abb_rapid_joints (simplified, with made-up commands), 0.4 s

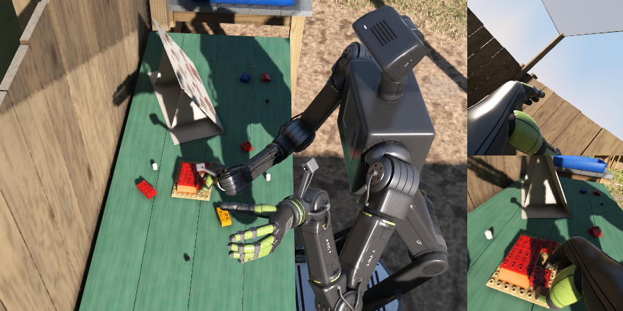R joints 27 -2 -45 76 -29 -109 143, 503 -116 51, 50 -10 -86, -17 -99 2, 14, tips 15 27 124, 15 67 125, 7 45 63, -10 43 56, -22 42 51. L joints 29 41 14 138 -14 -76 105, 433 446 622, 98 9 16, 14 -92 -35, 96, tips 15 12 123, 21 -106 124, 4 -106 125, -13 -107 122, -28 -104 102. Torso joints 456. Base. Camera 457 1074 1512, -3 -67 -74, -100 3 2
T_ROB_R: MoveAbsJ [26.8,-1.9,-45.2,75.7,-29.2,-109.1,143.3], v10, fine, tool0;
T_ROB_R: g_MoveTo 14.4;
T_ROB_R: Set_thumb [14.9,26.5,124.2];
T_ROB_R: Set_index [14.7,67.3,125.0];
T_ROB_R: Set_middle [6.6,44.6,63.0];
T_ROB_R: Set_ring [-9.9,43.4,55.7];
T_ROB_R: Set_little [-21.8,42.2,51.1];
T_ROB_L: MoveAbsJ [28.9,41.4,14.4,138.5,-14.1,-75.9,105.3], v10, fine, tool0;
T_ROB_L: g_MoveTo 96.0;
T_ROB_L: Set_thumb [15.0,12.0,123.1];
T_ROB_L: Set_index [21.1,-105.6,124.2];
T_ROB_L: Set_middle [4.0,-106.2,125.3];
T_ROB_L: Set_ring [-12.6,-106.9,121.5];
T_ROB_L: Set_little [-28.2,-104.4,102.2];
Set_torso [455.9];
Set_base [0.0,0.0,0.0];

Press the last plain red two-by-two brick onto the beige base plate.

T_ROB_R: MoveAbsJ [27.3,-1.1,-47.2,72.2,-26.8,-106.2,146.3], v60, fine, tool0;
T_ROB_R: g_MoveTo 0.0;
T_ROB_R: Set_thumb [16.3,45.8,119.0];
T_ROB_R: Set_index [17.6,49.3,119.3];
T_ROB_R: Set_middle [6.6,44.6,62.9];
T_ROB_R: Set_ring [-10.0,43.7,55.5];
T_ROB_R: Set_little [-21.4,42.3,51.2];
T_ROB_L: MoveAbsJ [29.0,41.5,14.4,138.5,-14.1,-75.9,105.3], v10, fine, tool0;
